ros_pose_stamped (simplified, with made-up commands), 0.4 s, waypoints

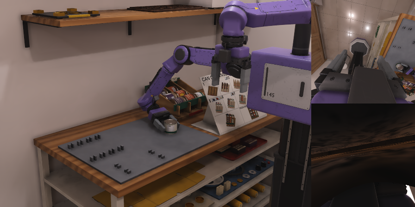R 198 -532 916, 11 93 -35, -99 12 0, 82. L 489 -17 1288, 0 0 -100, 0 -100 0, 94. Base. Camera 1450 621 1599, -67 -67 -31, -71 70 1
right_pose: {position: {x: 0.1975, y: -0.5318, z: 0.9157}, orientation: {x: -0.547, y: 0.614, z: 0.378, w: 0.425}}
right_gripper: {position: 0.0822}
left_pose: {position: {x: 0.4892, y: -0.0170, z: 1.2883}, orientation: {x: -1.000, y: 0.000, z: 0.000, w: 0.000}}
left_gripper: {position: 0.0940}
base: {forward: 0.0000, left: 0.0000, turn_left: 0.000}

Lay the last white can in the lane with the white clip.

right_pose: {position: {x: 0.1976, y: -0.5327, z: 0.9153}, orientation: {x: -0.550, y: 0.616, z: 0.374, w: 0.423}}
right_gripper: {position: 0.0532}
left_pose: {position: {x: 0.4891, y: -0.0168, z: 1.2884}, orientation: {x: -1.000, y: 0.000, z: 0.000, w: 0.000}}
base: {forward: -0.0007, left: 0.0000, turn_left: 0.001}
